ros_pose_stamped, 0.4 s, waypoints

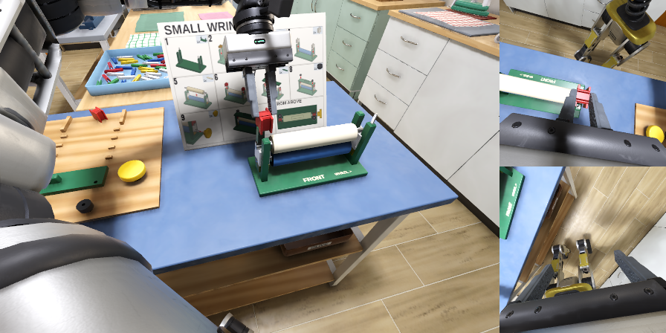R 297 -168 1120, 0 0 -100, 0 -100 0, 110. L 416 205 1045, -40 -41 -82, -72 70 0, 22. Base. Head 32 47. Camera 108 42 1266, 58 36 -73, 53 -85 0
right_pose: {position: {x: 0.2969, y: -0.1680, z: 1.1200}, orientation: {x: -1.000, y: 0.000, z: 0.000, w: 0.000}}
right_gripper: {position: 0.1100}
left_pose: {position: {x: 0.4161, y: 0.2051, z: 1.0448}, orientation: {x: 0.371, y: -0.879, z: 0.115, w: 0.275}}
left_gripper: {position: 0.0224}
base: {forward: 0.0000, left: 0.0000, turn_left: 0.000}
head: {pan: 0.559, tilt: 0.821}

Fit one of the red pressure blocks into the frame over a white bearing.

right_pose: {position: {x: 0.2968, y: -0.1681, z: 1.1200}, orientation: {x: -1.000, y: 0.000, z: 0.000, w: 0.000}}
left_pose: {position: {x: 0.4168, y: 0.2055, z: 1.0165}, orientation: {x: 0.369, y: -0.880, z: 0.119, w: 0.274}}
left_gripper: {position: 0.0093}
base: {forward: 0.0001, left: -0.0001, turn_left: 0.000}
